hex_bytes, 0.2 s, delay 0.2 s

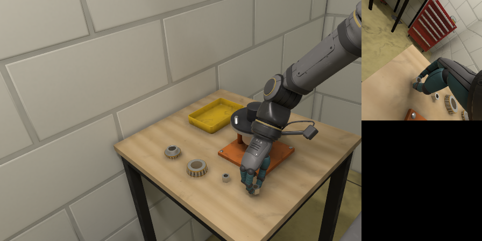R 110 480 483, 1 100 0, -78 0 -63, 5, tips 14 27 104, 13 51 106, 5 38 53. Base. Camera 504, -6 51 86, 99 12 0

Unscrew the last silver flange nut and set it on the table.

801805805800800800E877FE7D58097FD826807800800800800800800
